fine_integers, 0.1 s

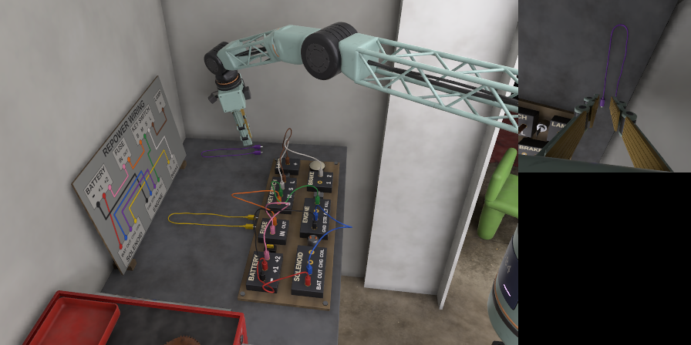R 882 -668 87, -16 -11 -98, 20 -98 8, 29. Base. Camera 528 738 1027, 17 -77 -61, -98 -18 -6
88205,-66768,8686,30165,2978,-2602,2912,0,0,0

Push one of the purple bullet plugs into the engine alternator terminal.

88111,-66874,7086,30181,2874,-2533,2911,2,-1,-4
